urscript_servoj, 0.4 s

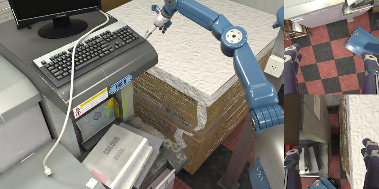R joints 164 62 39 -56 -72 90, 457 -813 1217, 37 -28 -89, -69 -72 -5, 126, tips 0 -75 146, 12 74 147, -12 74 147. L joints 172 8 77 2 -84 26, 530 246 1358, 18 -17 -97, -87 -48 -7, 126, tips 0 75 145, 12 -74 147, -12 -74 147. Torso joints 764. Camera 540 389 1938, -1 -73 -69, -100 3 -1
servoj([2.8565, 1.0860, 0.6745, -0.9692, -1.2534, 1.5655]) # right
rq_move(0) # right
set_thumb([0.000, -0.075, 0.146]) # right
set_index([0.012, 0.074, 0.147]) # right
set_middle([-0.012, 0.074, 0.147]) # right
servoj([2.9975, 0.1455, 1.3384, 0.0353, -1.4659, 0.4603]) # left
rq_move(0) # left
set_thumb([0.000, 0.075, 0.145]) # left
set_index([0.012, -0.074, 0.147]) # left
set_middle([-0.012, -0.074, 0.147]) # left
set_torso([0.764])

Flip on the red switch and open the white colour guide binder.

servoj([2.8435, 1.0957, 0.6647, -0.8819, -1.2359, 1.5288]) # right
servoj([2.9944, 0.1461, 1.3355, 0.0349, -1.4663, 0.4600]) # left
